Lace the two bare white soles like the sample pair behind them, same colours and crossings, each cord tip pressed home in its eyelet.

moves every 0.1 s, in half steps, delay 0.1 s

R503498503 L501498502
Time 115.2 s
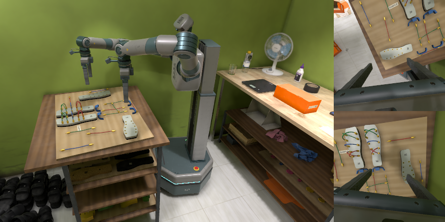C531 R369659613500600500485500599128e421609678 L450644527500600500485500599128e526560491

R503494503 L501492502
R501480502e502484492 L501480502e494484500
R501462502e500466492 L503462503e494466500
R503444503e502450492 L503446503e496450501
R503434503e503442490 L503434503e497444503
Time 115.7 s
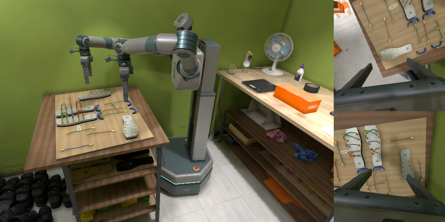C531 R369654613500600500485500599128e422604678 L450640527500600500485500599128e526555491

R503440503e502444492 L503438503e495446503
R503442503e503446490 L501440502e495446503
R503450503e500452492 L501450502e493450502
R501450502e500454492 L501452502e493452502
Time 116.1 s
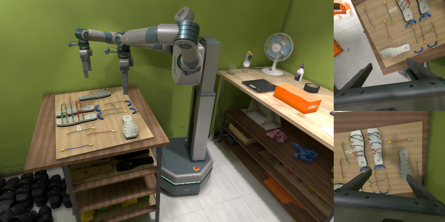C531 R370644613500600500485500599128e422594678 L450630527500600500485500599128e526545492

R501454502e500456494 L501452502e492454500
R503460503e499460496 L503460503e490454497
Re501474498 L503474503
hold
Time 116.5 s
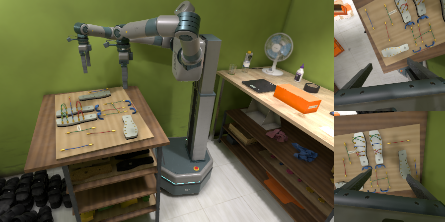C531 R370636613500600500485500599128e421587678 L450622527500600500485500599128e526538491

hold
hold
hold
hold
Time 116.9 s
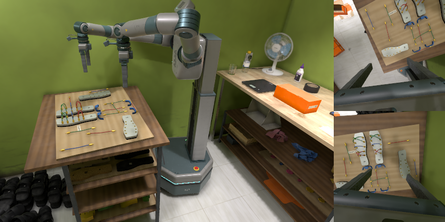C531 R369636613500600500485500599128e421587678 L450622527500600500485500599128e526537491

hold
B500501503
B499503510
L502498501 B497505519
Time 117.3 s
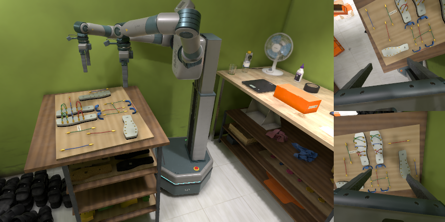C531 R370636610500600500484500599128e421587676 L451622526500600500484500599128e528537490

B496507527
B496509534
B495510541
B493512547
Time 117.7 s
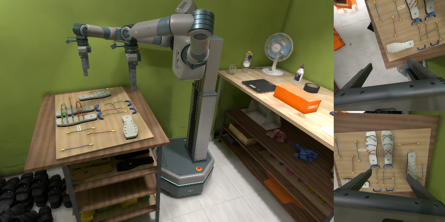C531 R376636588500600500474500597128e421587659 L466622513500600500474500597128e545537485

B492514554
B492515560
B491516566
B490518570
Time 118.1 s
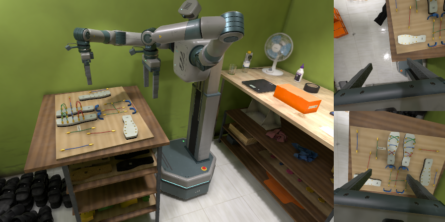C531 R393636552500600500457500590128e424587630 L495622494500600500457500590128e578538481

B490519574
B490520577
B489520580
B488520581
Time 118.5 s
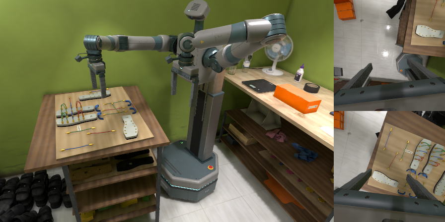C531 R424636509500600500438500578128e436587592 L536622476500600500437500578128e620537483

B488521582
B488521583
B488521582
B489520581
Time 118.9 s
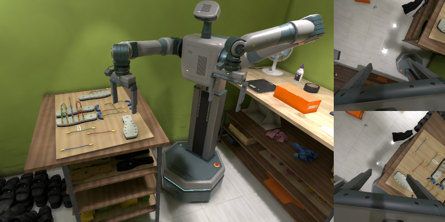C531 R467636474500600501420500560128e458587557 L585622470500600500420500560128e664537497

B489520579
B489519576
B490518572
B491517568
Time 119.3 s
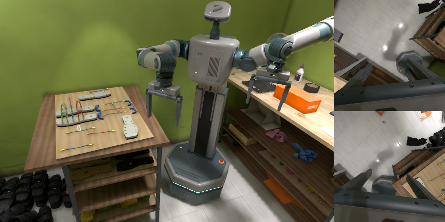C531 R514636451500600501408500540128e486587530 L629622474500600500408500540128e700537519

B491516563
B492514557
B493513551
B494511544
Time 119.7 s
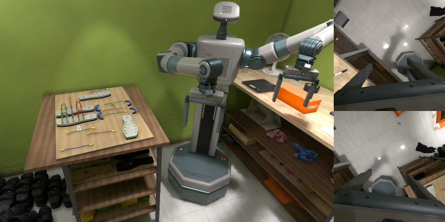C531 R553636442500600500403500523128e511587514 L662622485500600500403500523128e723537542

B495510537
B497508530
B498506523
B498503515
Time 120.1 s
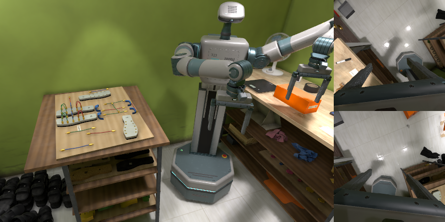C531 R574636439500600500401500514128e525587507 L678622493500600500401500514128e734537555

hold
hold
hold
hold
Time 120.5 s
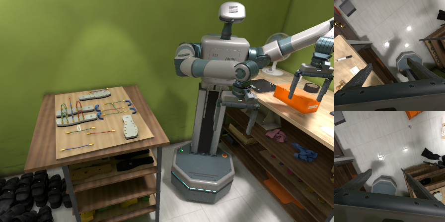C531 R575636439500600500401500513128e527587507 L679622494500600500401500513128e735537557

hold
hold
hold
hold
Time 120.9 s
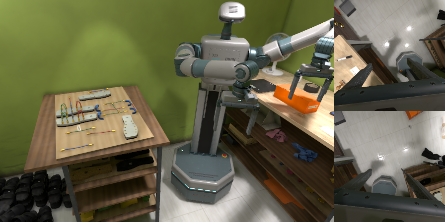C531 R576636439500600500401500513128e527587507 L680622494500600500401500512128e735537557

hold
E496500
E481498
E455494
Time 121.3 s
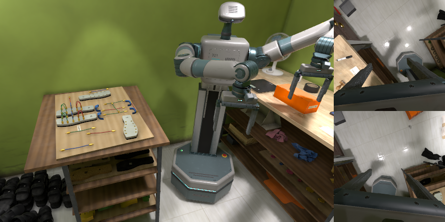C531 R576636439500600500401500513128e527587507 L680622494500600500401500513128e735537557

E424491
E395487
E370484
E352482
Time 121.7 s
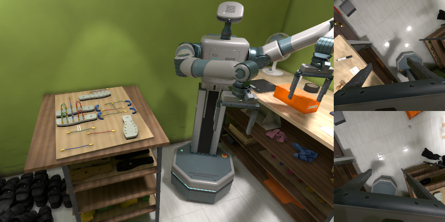C531 R576636439500600500401500513128e527587507 L680622494500600500401500513128e735537557

E342481
E340481
E347482
E361483
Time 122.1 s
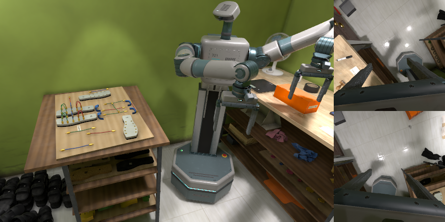C531 R576636439500600500401500513128e527587507 L680622494500600500401500513128e735537557

E383486
R499498504 E411489
E444493
hold
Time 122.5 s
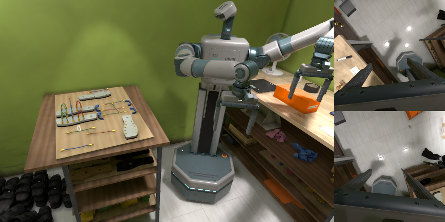C531 R576636439500600500401500513128e527587507 L680622494500600500401500513128e735537557

hold
hold
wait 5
R500500504500500498500
R504502506500502496500
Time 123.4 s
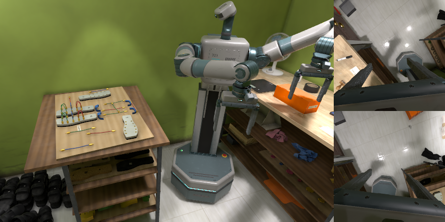C531 R576636439500600500401500513128e527587507 L680622494500600500401500513128e735537557

R508504508502504492500
R512506510502504490500
R514508512504506486500e492506500
R518512514506506482500e490510500
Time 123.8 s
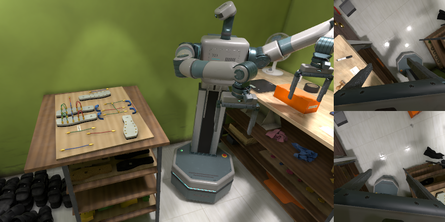C531 R578637440505600501401504515128e525589507 L680622494500600500401500513128e735537557

R522512516506508480500e484512502
R528512518508510476500e486520500
R532510520510514474500e482520502
R534510524512516470500e476526502
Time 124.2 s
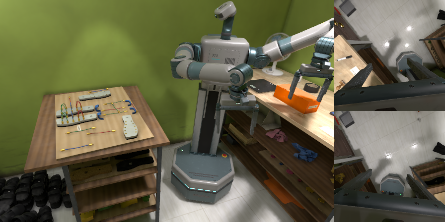C531 R582640442517598505403516520128e521591507 L680622494500600500401500513128e735537557

R536508526514518468500e474524502
R538504530516518466500e470526504
R542498532520520462500e468528506
R542492534522522460500e464534506
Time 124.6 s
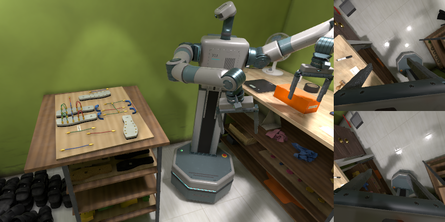C531 R589641446536593510411531532128e515595508 L680622494500600500401500513128e735538557

R542486534526526458500e462536508
R540478536530528456500e456538512
R538470536534530456500e456538514
R536462536538532454500e454538514
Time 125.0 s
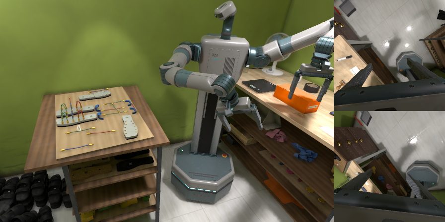C531 R597639452560578516427545552128e507601510 L680622494500600500401500513128e735537557

R530452532544532454500e456542518
R522446528550534452500e452540520
R514436524554534452500e450542524
R504430520558536450500e444546528
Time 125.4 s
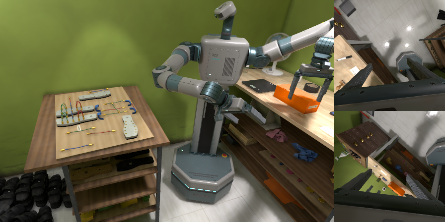C531 R602631457582553519453544577128e497607514 L680622494500600500401500513128e735537557

R492424514564536450500e444546530
R480422504570534450500e446548534
R468420496574534450500e446546536
R456424488580532450500e446544538
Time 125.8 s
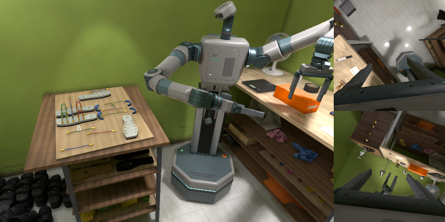C531 R601618458597520514482519597128e486615520 L680622494500600500401500513128e735537557

R444428478584532450500e444546544
R432438470588530450500e444542546
R420450464592528450500e444542550
R408464458596526450500e444540554
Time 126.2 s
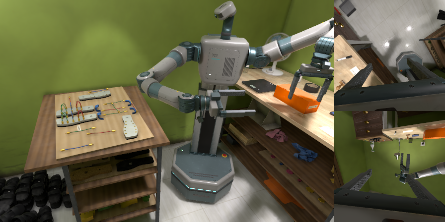C531 R592606454599487496500470595128e475621529 L680622494500600500401500513128e735538557

R400480454600522448500e444538558
R392498452602520448500e446538560
R388518454604518446500e446534564
R388538458606518446500e446530568
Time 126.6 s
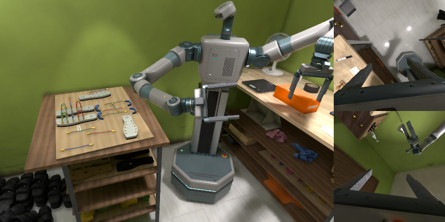C531 R574604445589469468494421561128e465627540 L680622494500600500401500513128e735538557

R390558466608516446500
R392578476610514446500
R398596488612512444500
R406612504612510444500e452508572
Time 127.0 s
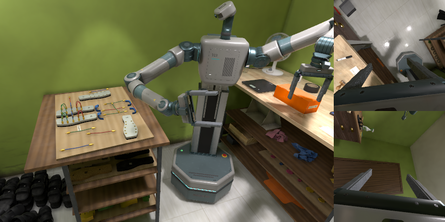C531 R555615439575473439467406501128e456632553 L680622494500600500401500513128e735538557

R416626522612510444500e454502572
R426634542612510446500
R438640562612510448500
R446642584614510450500
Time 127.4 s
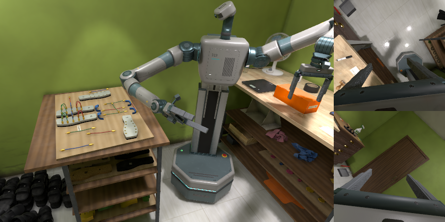C531 R540637443565497424438441449128e447632567 L680622494500600500401500513128e735538556

R452644606616512454500e460484578
R454638626616512462500e462480578
R454622636608512474500e466474572
R446596630592510490500e470464560
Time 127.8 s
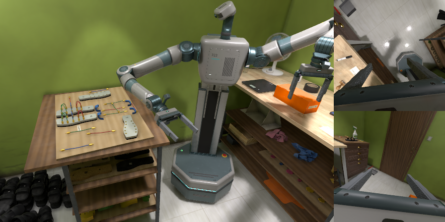C531 R531662462563532430425505434128e440629581 L680622494500600500401500513128e735538556

R434572614574506506500e476462548
R418552594558502520500e480464540
R400538578546500530500e484464532
R384528570538500538500e486464530
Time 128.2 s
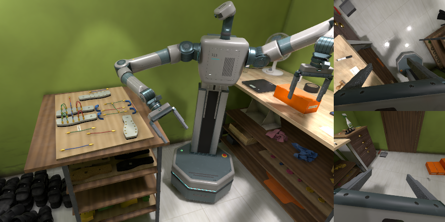C531 R518675481559562448421529446128e436622590 L680622494500600500401500513128e735537556

R368520568532498542500e486462532
R354516572530498546500e486462536
R340516582530498548500
R328516600534500550500
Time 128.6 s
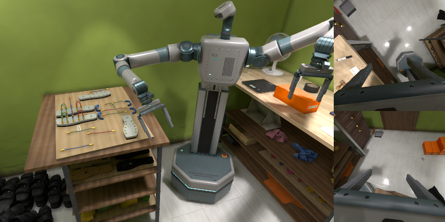C531 R496680494541583463415520451128e433615597 L679622494500600500401500513128e735537556

R318514622536502552500
R316510642540502552500
R322506656540502548500
R336500660540502544500
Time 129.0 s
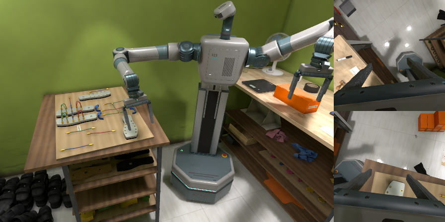C531 R465683516514598483411505455128e431606610 L679622494500600500401500513128e735537556

R354494660540500538500
R372488656538500534500
R390484652538500530500
R404480646536498526500
